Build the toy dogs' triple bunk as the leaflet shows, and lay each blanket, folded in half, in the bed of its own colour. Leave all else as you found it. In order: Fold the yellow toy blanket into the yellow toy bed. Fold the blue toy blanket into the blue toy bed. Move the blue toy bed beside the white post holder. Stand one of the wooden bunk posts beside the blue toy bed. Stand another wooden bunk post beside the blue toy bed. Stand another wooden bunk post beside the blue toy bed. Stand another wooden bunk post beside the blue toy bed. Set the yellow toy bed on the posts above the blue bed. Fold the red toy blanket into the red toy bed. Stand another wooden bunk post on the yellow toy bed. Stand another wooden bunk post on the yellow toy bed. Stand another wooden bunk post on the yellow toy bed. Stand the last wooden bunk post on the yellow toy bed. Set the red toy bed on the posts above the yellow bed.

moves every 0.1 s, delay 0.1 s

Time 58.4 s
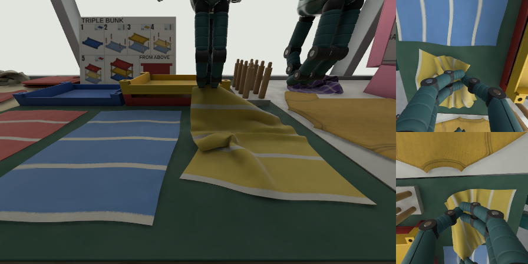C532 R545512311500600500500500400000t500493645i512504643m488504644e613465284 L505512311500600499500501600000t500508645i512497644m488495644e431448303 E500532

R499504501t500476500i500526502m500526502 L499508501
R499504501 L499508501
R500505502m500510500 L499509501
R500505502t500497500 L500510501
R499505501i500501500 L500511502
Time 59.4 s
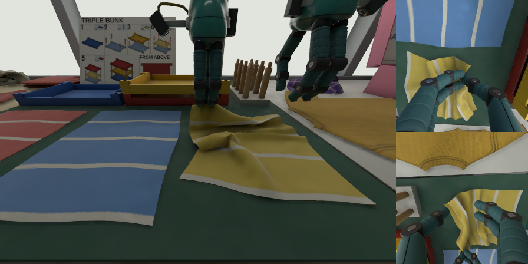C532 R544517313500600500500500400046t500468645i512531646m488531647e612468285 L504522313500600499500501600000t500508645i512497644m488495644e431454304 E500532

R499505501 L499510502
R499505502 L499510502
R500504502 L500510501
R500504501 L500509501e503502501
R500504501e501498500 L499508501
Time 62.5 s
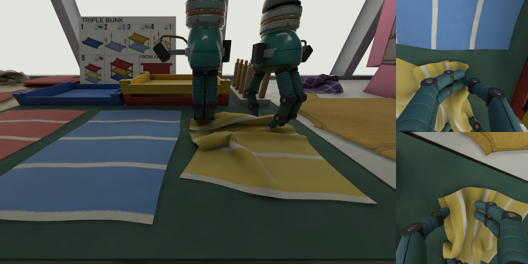C533 R536532314506599484533483407045t500469645i512531646m488531647e600476291 L503530314500600499499501600000t500508645i512497644m488495644e430457303 E500532

R506502506500504500500 L500500506
R506502507499505499500t500497501 L500499506
R506502507499506499500t500496501 L500499507
R506502507500505500500t500494501 L500500507
R506502508500505500500 L500500507
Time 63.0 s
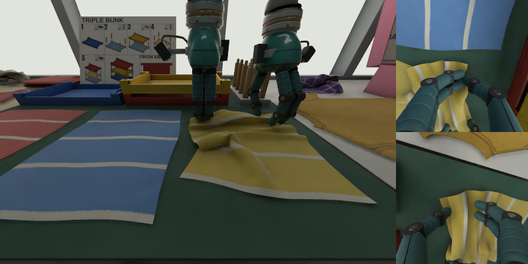C533 R538532317504599483526483405042t500471645i512531646m488531647e601476291 L502530317500600499499501600000t500508645i512497644m488495644e430457303 E500532

R506501508500506499500t500493502 L500500507
R506501507500506499500t500492502 L500500507
R506502507500506499500 L500500507
R505502508500505500500t500492501 L500499507
R506502508499505500500 L500500507
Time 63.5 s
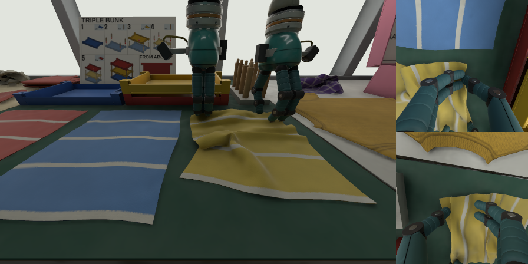C533 R540531321503599483517483403044t500470645i512531646m488531647e602475291 L502530321500600499499501600000t500508645i512497644m488495644e431458303 E500532

R506502507499505499500t500492501 L500500506
R505502506500505499500t500492501 L500500506
R504502505500504499500 L500500505
R504502504 L500500503
hold
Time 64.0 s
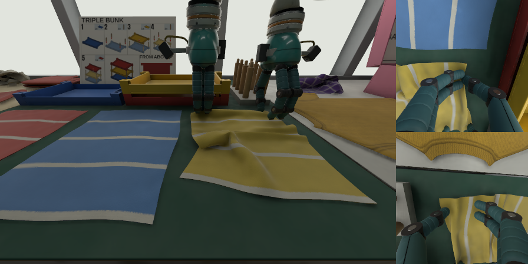C533 R542531323502599483510483402046t500468645i512531646m488531647e602475291 L502529324500600499500501600000t500508645i512497644m488495644e431458303 E500532

R502502502500501500500
hold
hold
R502503500502501499500 L500501500
R502504500505501500500t500492501 L500502499
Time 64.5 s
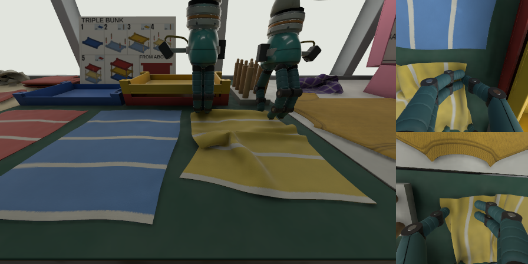C533 R542531323501599484510484402046t500468645i512531646m488531647e602475290 L502529324500600499499501600000t500508645i512497644m488495644e431458303 E500532

R502504500507501500500 L501503498
R502504500507501500500 L501503498
R502504500506501500500 L501503498
R502504500506501500500 L501502498
Rt500494501
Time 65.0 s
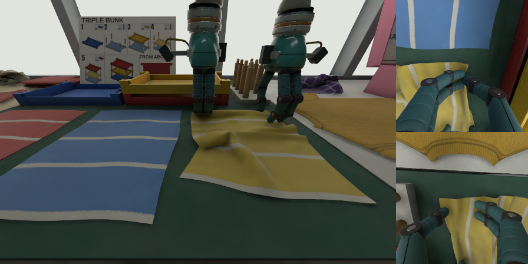C533 R542533323500600496510496401047t500467645i512531646m488531647e606475288 L503531323500600499499501600000t500508645i512497644m488495644e431458303 E500532

R502502501501500500500 L500501500
L500501500
Rt500495501
hold
Rt500501501i500497501m500496500
Rt500511500i500489500m500488500
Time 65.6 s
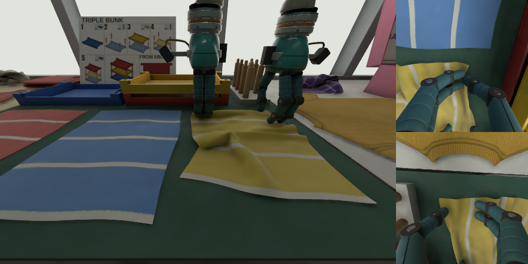C533 R542533323500600499510499401047t500466646i512531646m488531647e607475287 L503531322500600499499501600000t500508645i512497644m488495644e431459303 E500532

Rt500512500i500488500m500488500
Rt500513500i500488500m500488500
Rt500503499i500499500m500499500
Rt500515495i500491497m500490497
Rt500527488i500481492m500481492
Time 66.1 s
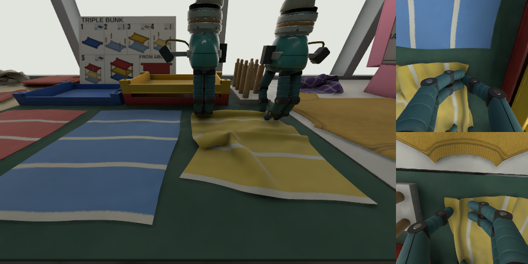C533 R542533323500600499510499400027t500475646i512519647m488518647e607475287 L503531322500600499499501600000t500508645i512497644m488495644e431459303 E500532

Rt500534483i500475489m500475489
Rt500523488i500481492m500481491
Rt500515493i500486495m500486495
Rt500513494i500488496m500488496
Rt500512495
Rt500510496i500490497m500490496
Rt500507498i500493498m500493498
Rt500503499i500496499m500495499
Rt500501501i500497500m500497500
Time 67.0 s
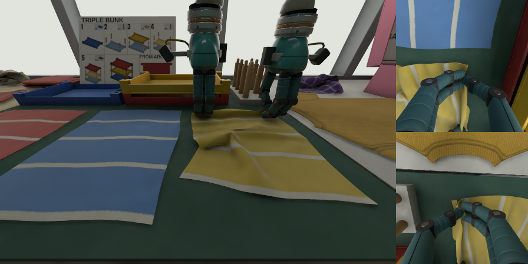C533 R542533323500600498510498400000t500494642i512507644m488505645e607475287 L503531322500600499499501600000t500508645i512497644m488495644e431459303 E500532

Rt500499501i500499500m500499500
Rt500498501
Rt500498501i500500501m500499500
Rt500497502i500501501m500500501
Rm500501501
hold
hold
Rt500498501
hold
Ri500501501
hold
Rt500504499i500495497m500497497
hold
Rt500504500
R500501500
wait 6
R500492499500503500500 L500493501
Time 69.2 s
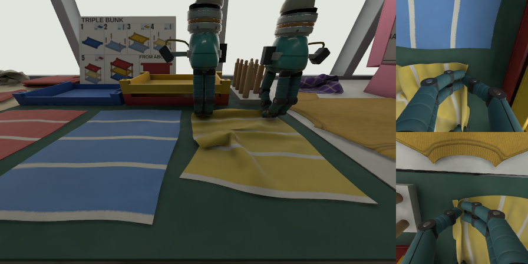C533 R542533323500600499509499400000t500492645i512506645m488505644e607475287 L503531322500600499499501600000t500508645i512497644m488495644e431459303 E500532

R500481499501506500500 L500485501
R500474499502506500500 L500479501501500500500
R500472499502505500500 L500478501
R500470500502503500500 L500475500502500501500
R500469500502501500500 L500473500503500501500
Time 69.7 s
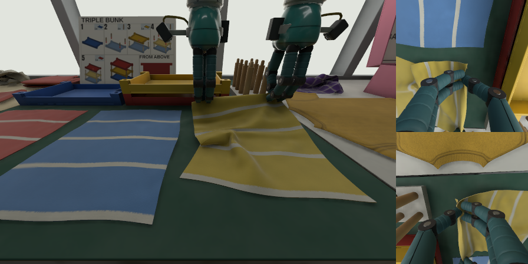C533 R542521323500600502501502400000t500492645i512506645m488505644e608470287 L503521323500600501499499600000t500508645i512497644m488495644e431454303 E500532

R500469500502500500500 L500471500503500500500
R500469500503500500500 L500470501502500500500
R499470500503500500500 L500470501502500500500
R500471500502500500500 L500470500502500500500
R500474501502500500500 L500471500502500500500
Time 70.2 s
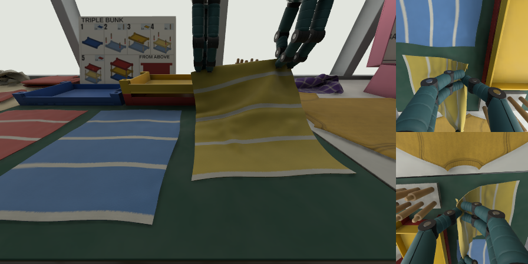C533 R542504323500600507500507400000t500492645i512506645m488505644e608462287 L503505323500600506499494600000t500508645i512497644m488495644e430445301 E500532

R500477501502500500500 L500475500502500500500
R500487500e499490500 L500485501
hold
hold
hold
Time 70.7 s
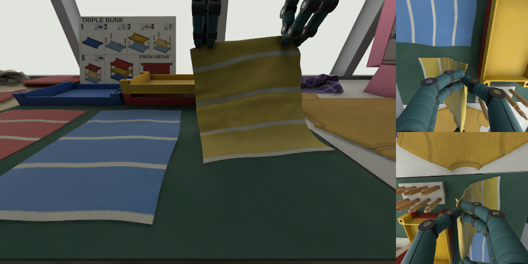C533 R542496323500600509500509400000t500492645i512506645m488505644e607457287 L502496323500600508499492600000t500508645i512497644m488495644e430440300 E500532

hold
hold
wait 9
R500498500 L500498500501500500500
R500490501502500500500e501489498 L500489500502500500500e500490497
R499480501503500500500e501481497 L500478500503500500500
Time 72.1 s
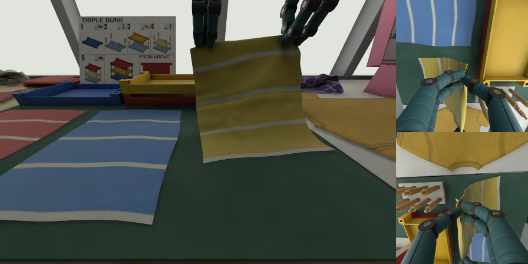C533 R542496323500600509500509400000t500492645i512506644m488505644e607457287 L503495323500600509500491600000t500508645i512497644m488495644e430440300 E500532

R498475500503500500500e499481498 L499472501503500500500
R497474501503500500500e498484499 L498471502503500500500
R497474503504500500500e497483499 L497471503504500500500
R496474503504500500500e497479498 L496471503504500500500
R494474503504500500500e495482500 L495472503504500500500
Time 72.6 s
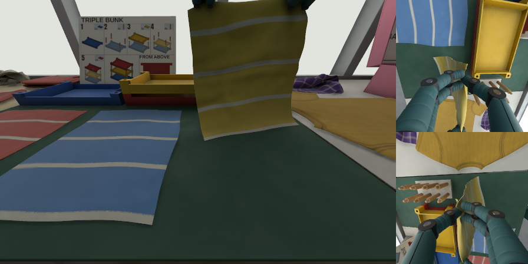C533 R541482324500599516500516401000t500492645i512506644m488505644e606447286 L502480324500599516500484599000t500508645i512497644m488495644e429431297 E500532

R493475504505500500500e493485501 L494473504505500500500e498491496
R490477505505500500500e491481500 L490475506505500500500e494487493
R485478507505500500500e487480502 L486476507505500500500e490486491
R479477508505500500500 L480474508505500500500
R474479509505500500500 L474477510505500500500
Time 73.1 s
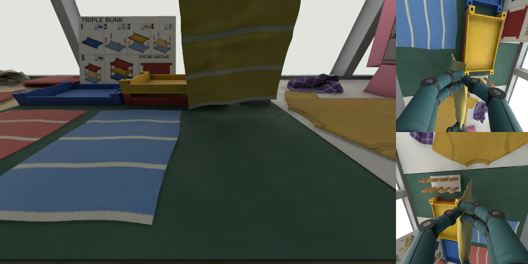C533 R535468327500597525500525403000t500492645i512506644m488505644e602436287 L496465327500597525500475597000t500508645i512497644m488495644e426424293 E500532

R471481511505500500500e474480507 L471479512505500500500
R470484512505500500500e474479505 L470482512505500500500
R472486513506500500500 L472485512505500500500
R474490514505499500500 L474489514505500501500
R476491515504500500500 L476490516504500501500
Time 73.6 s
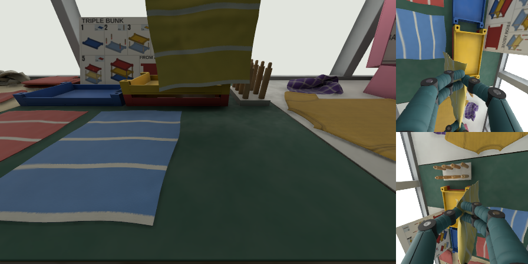C532 R521460335500594534500534406000t500492645i512506644m488505644e589429292 L482456335500594533500467594000t500508645i512497644m488495644e415422289 E500532

R477493516504500500500 L477491517504500500500
R479494517504500500500 L478493517504500500500
R480495518504500500500 L479495518504500500500
R481497518504500501500 L481497518503500500500
R483498516504500501500 L483498516503499500500
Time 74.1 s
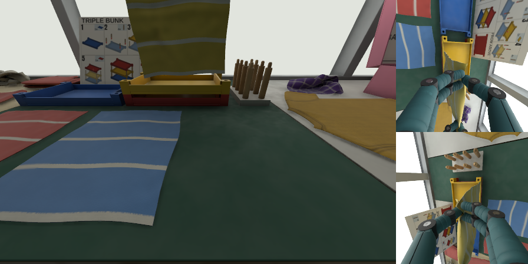C532 R508456345500592540500540408000t500492645i512506644m488505644e575427295 L469452345500592540500460592000t500508645i512497644m488495644e408423286 E500532

R491499509502500500500 L490499509
hold
R500500500
L501500500
hold
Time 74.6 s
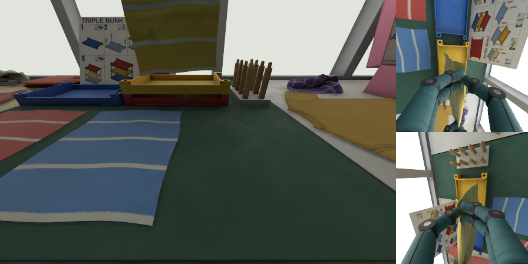C532 R505456348500591542500542409000t500492645i512506644m488505644e570427296 L466452348500591542499458591000t500508645i512497644m488495644e406424286 E500532

hold
hold
hold
hold
hold
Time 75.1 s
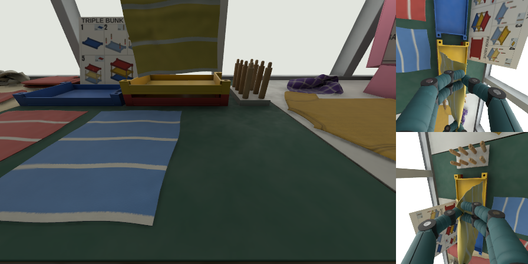C532 R505456348500591542500542409000t500492645i512506644m488505644e570427296 L466452348500591542499458591000t500508645i512497644m488495644e406424286 E500532

hold
hold
hold
hold
hold
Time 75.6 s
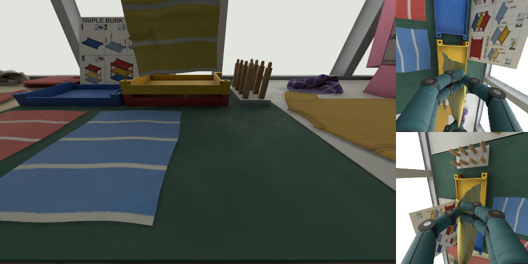C532 R505456348500591542500542409000t500492645i512506644m488505644e570427296 L466452348500591542499458591000t500508645i512497644m488495644e406424286 E500532

hold
hold
hold
hold
hold
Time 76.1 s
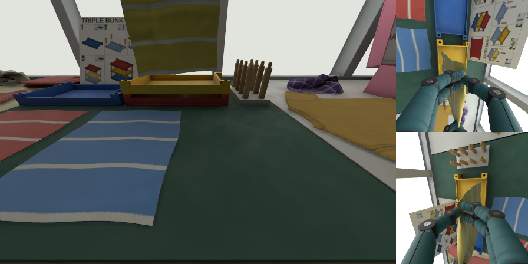C532 R505456348500591542500542409000t500492645i512506644m488505644e570427296 L466452348500591542499458591000t500508645i512497644m488495644e406424286 E500532

hold
hold
hold
hold
hold
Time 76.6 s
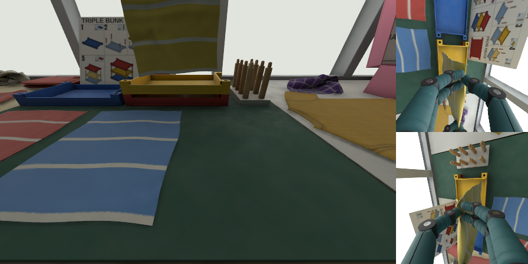C532 R505456348500591542500542409000t500492645i512506644m488505644e570427296 L466452348500591542499458591000t500508645i512497644m488495644e406424286 E500532

hold
hold
hold
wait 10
R500506499 L500505499
R499513499 L500510499
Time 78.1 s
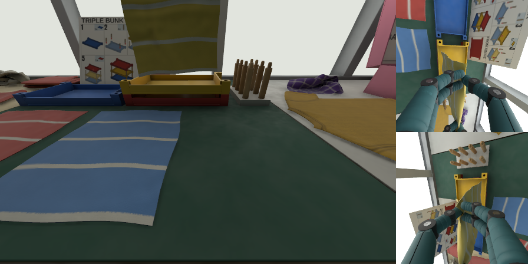C532 R505456348500591542500542409000t500492645i512506644m488505644e570427296 L466452348500591542499458591000t500508645i512497644m488495644e406424286 E500532

R499517499 L499513499
R500516500 L499513499
R500516501 L500514500
R500516502 L500515502
R500517507 L500516507
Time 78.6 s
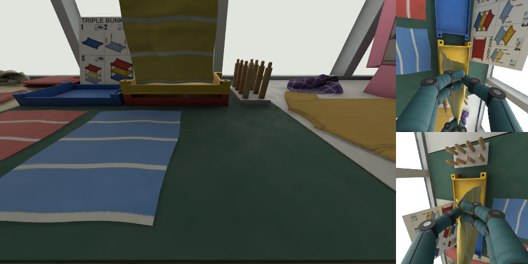C532 R505464348500591542500542409000t500492645i512506644m488505644e572431297 L466458348500591542499458591000t500508645i512497644m488495644e404427286 E500532

R501517512 L500516511
R500516513501500500500 L500516513
R500516513 L500516514501501500500
R500515514502500500500 L500515515502501500500
R500515516502500500500 L500515515502500500500
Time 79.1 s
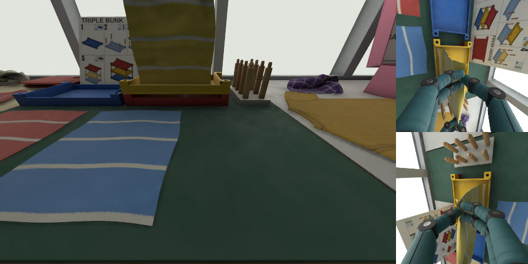C532 R505473353500590543500543410000t500492645i512506644m488505644e572436299 L466467353500591542500458591000t500508645i512497644m488495644e404431289 E500532

R500515517502500500500 L500515516502500500500
R500514517502500500500 L500515516502500500500
R500514516 L500514517502500500500
R500515516502500500500 L499515516
R500515516 L499515516502500500500
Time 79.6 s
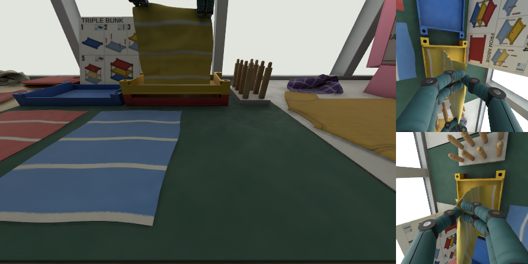C532 R505481362500589545500545411000t500492645i512506644m488505644e570441301 L466475362500589545500455589000t500508645i512497644m488495644e406436292 E500532

R501515516501500500500 L500515516
R500514515501500500500 L500515515
R500514515502500500500 L500514515501500500500e505504503
R500514514 L500514515502500500500
R501514514 L500513514
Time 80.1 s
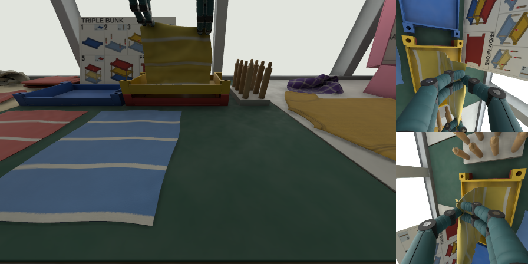C532 R505489371500588548500548412000t500492645i512506644m488505644e567446303 L465483371500588547500453588000t500508645i512497644m488495644e409440294 E500532

R501513514501500500500 L500513513
R500513513 L500513513501500500500
R500513512501500500500 L500512513
R500512512 L500512512501500500500
R500511512501500500500 L500511511
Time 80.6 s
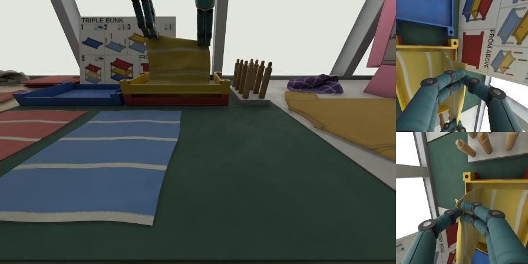C532 R505497379500587549500549413000t500492645i512506644m488505644e563450304 L466490379500587549500451587000t500508645i512497644m488495644e413444297 E500532

R500509510 L500509510501500500500
R500506506501500500500 L500506506
hold
hold
hold
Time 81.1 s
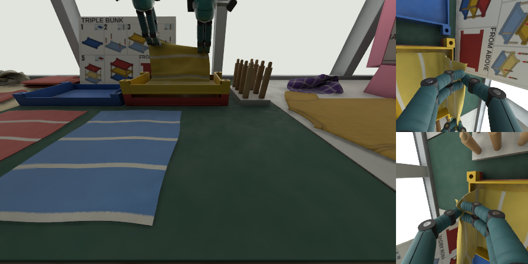C533 R503500382500587550500550413000t500492645i512506644m488505644e559453303 L464494382500587549499451587000t500508645i512497644m488495644e414446297 E500532

hold
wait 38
R500502496499500500500 L500503495498500500500
R500505492497500500500 L500506491497500500500
R500507491496500500500 L500507489496500500500
R500507490496500500500 L500508488495500500500
